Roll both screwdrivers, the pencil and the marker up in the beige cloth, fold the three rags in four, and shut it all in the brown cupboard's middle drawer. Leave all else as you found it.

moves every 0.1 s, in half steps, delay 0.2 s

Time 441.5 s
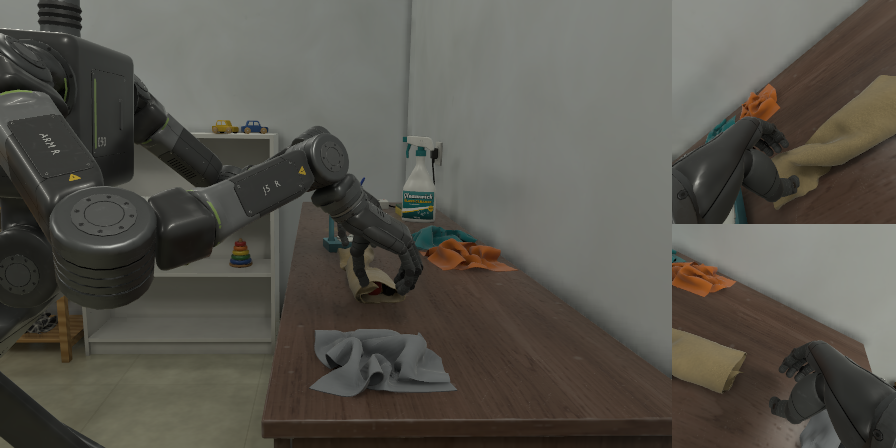C510 R522563454499594533600500503040t515520624i521575626m504575625r487575622l473577609e444534382 L517562533499600498400499497045t515483624i521423625m504423625r488422622l472420610e439543583

R491510496513500501500 L486488508
R495504497508500500500 L491492505502500499500
R498502499
R498498501502500499500
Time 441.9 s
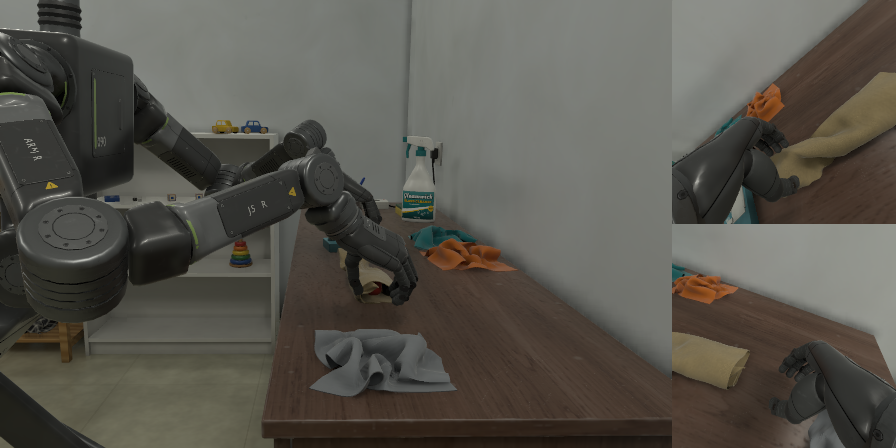C510 R521565454498591541600500503040t515520624i521575626m504575625r487575622l473577609e440536380 L515560534500600500400500497045t515483624i521423625m504423625r488422622l472420610e438543585

R498498501
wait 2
L498500501499500498500t500495500i500505500m500505500r500506500l500504500
L497502503501500496500t500489500i500511500m500511500r500512500l500510500
L495508504500500494500t500489500i500512500m500512500r500513500l500511500
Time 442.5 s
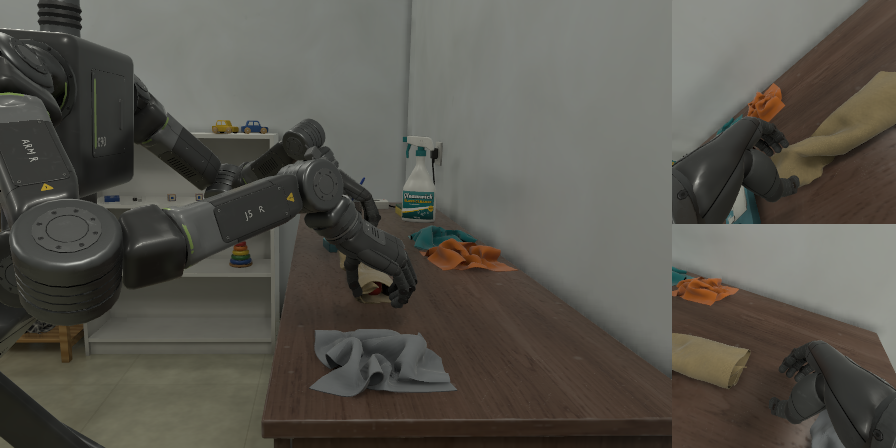C510 R521566454498591542600500503040t515520624i521575626m504575625r487575622l473577609e439536380 L514560534500600500400500497045t515483624i521423625m504424625r488423622l472420610e438543585

L493512504500500492500t500490500i500507500m500505500r500506500l500510500
L493518506499500490500t500497500i500505500m500505500r500504500
L494520508500500485500t500497500
L491524507500500485500t501498499i500503499m500502499
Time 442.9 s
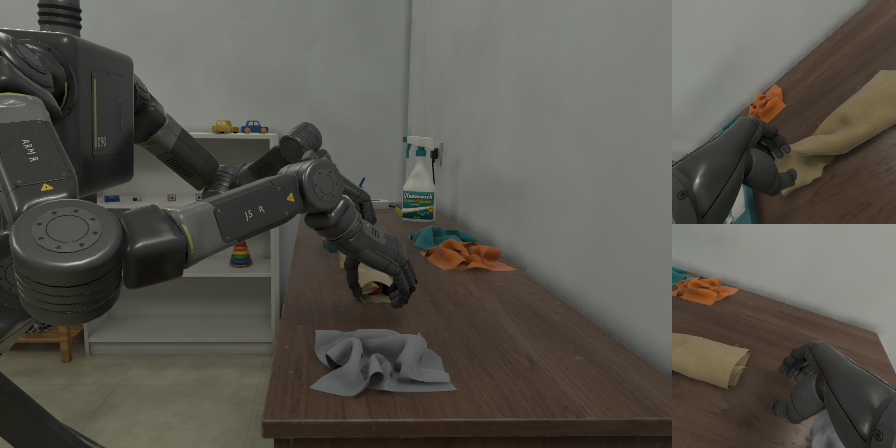C510 R521566454498591542600500503040t515520624i521575626m504575625r487575622l473577609e439536380 L514562535505600500400505497021t515471624i521435625m504435625r488435622l472434610e435544586

L491524507500500485500t502485496i500508498m500504499
L493524506501500487500t500499500i500501500m500501500e471508515
L493522504501500487500t501492498i500504499m500503500
L495522504t499507502i500496501m500499501
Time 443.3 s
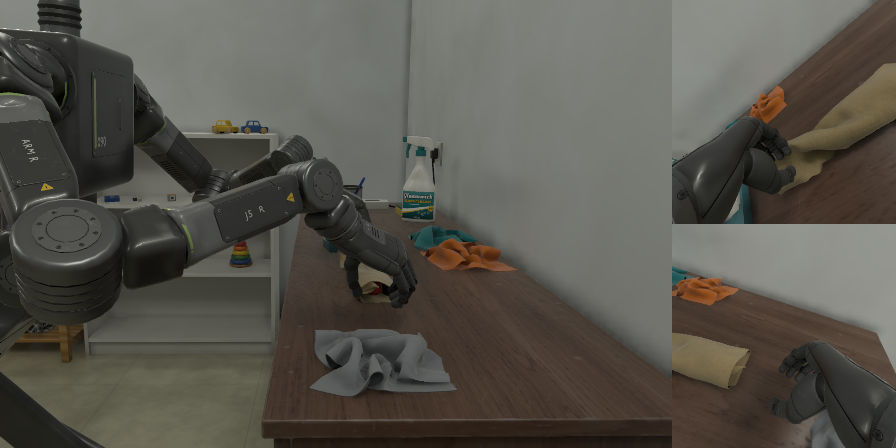C510 R521566454498591542600500503040t515520624i521575626m504575625r487575622l473577609e439536380 L513566536514599500401514497008t516463622i521441624m504439624r488437622l472435610e428547589

L494522502500500494500
L496520501501500496500t499506502
L496518501501500496500m500499500
L499514502
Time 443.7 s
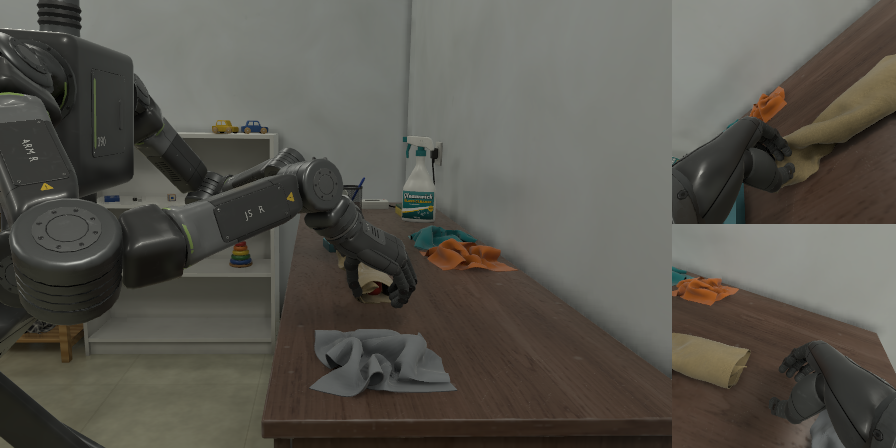C510 R521566454498591542600500503040t515520624i521575626m504575625r487575622l473577609e439536380 L513571537519598501402519497014t515467624i521439625m504438625r488437622l472435610e425549590

L498508501499500498500
L500504500
hold
hold
